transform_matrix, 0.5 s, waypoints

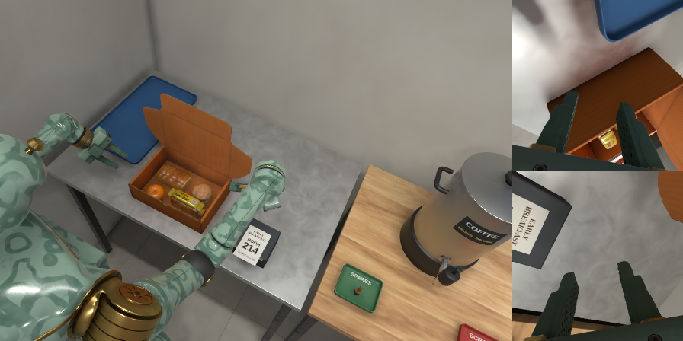R 555 -295 213, 35 7 -94, 66 69 30, 40. L 493 215 91, 30 -60 -74, 75 -33 57, 39. Base. Camera -8 -442 1144, 55 19 -81, 46 -88 11
right matrix: -0.663 0.663 0.346 0.555 0.724 0.686 0.073 -0.295 -0.189 0.299 -0.935 0.213; gripper: 0.040
left matrix: 0.585 0.755 0.297 0.493 0.727 -0.325 -0.605 0.215 -0.360 0.570 -0.739 0.091; gripper: 0.039
base: 0.000 0.000 0.000

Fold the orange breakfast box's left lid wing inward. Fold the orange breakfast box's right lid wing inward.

right matrix: -0.914 0.236 0.331 0.585 0.292 0.947 0.133 -0.285 -0.283 0.218 -0.934 0.250
left matrix: 0.950 0.230 0.211 0.546 0.311 -0.737 -0.600 0.245 0.018 0.635 -0.772 0.109
